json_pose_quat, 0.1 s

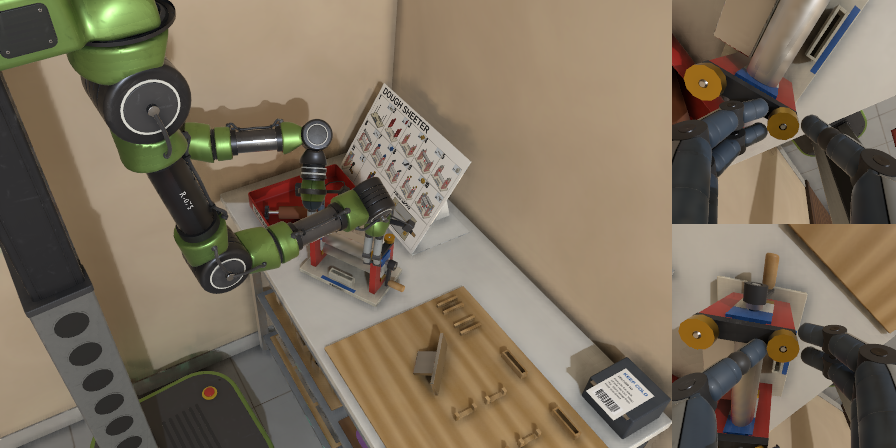R 543 -183 151, -1 -1 -100, -75 -66 2, 27, tips 0 -23 145, 12 20 146, -12 22 146. L 471 -24 151, 0 1 -100, -62 -78 -1, 28, tips 0 23 145, 12 -21 146, -12 -21 147. Base. Camera -94 -996 1223, 39 61 -69, 84 -55 0
{"right": {"position": [0.543, -0.183, 0.151], "rotation": [0.007, 0.910, -0.415, -0.003], "gripper": 0.027, "thumb": [0.000, -0.023, 0.145], "index": [0.012, 0.020, 0.146], "middle": [-0.012, 0.022, 0.146]}, "left": {"position": [0.471, -0.024, 0.151], "rotation": [0.004, -0.944, 0.331, -0.001], "gripper": 0.028, "thumb": [0.000, 0.023, 0.145], "index": [0.012, -0.021, 0.146], "middle": [-0.012, -0.021, 0.147]}, "base": [0.000, 0.000, 0.000]}

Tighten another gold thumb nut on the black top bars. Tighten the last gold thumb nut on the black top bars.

{"right": {"position": [0.544, -0.181, 0.152], "rotation": [0.003, 0.994, -0.109, 0.000], "gripper": 0.037, "thumb": [0.000, -0.028, 0.146], "index": [0.012, 0.026, 0.147], "middle": [-0.012, 0.026, 0.146]}, "left": {"position": [0.471, -0.024, 0.152], "rotation": [0.000, -1.000, 0.019, 0.002], "gripper": 0.036, "thumb": [0.000, 0.028, 0.145], "index": [0.012, -0.025, 0.146], "middle": [-0.012, -0.026, 0.147]}}
